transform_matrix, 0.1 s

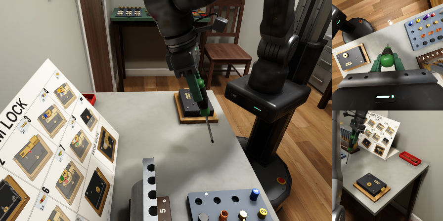R 592 105 211, -27 27 -93, 73 68 -1, 32. Base. Camera 942 434 489, -50 -65 -58, -81 59 3
matrix: -0.629 0.731 -0.267 0.592 0.680 0.683 0.268 0.105 0.378 -0.013 -0.926 0.211; gripper: 0.032
base: 0.000 0.000 0.000

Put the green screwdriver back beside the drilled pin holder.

matrix: -0.620 0.718 -0.315 0.640 0.643 0.696 0.319 0.144 0.449 -0.005 -0.894 0.200; gripper: 0.025
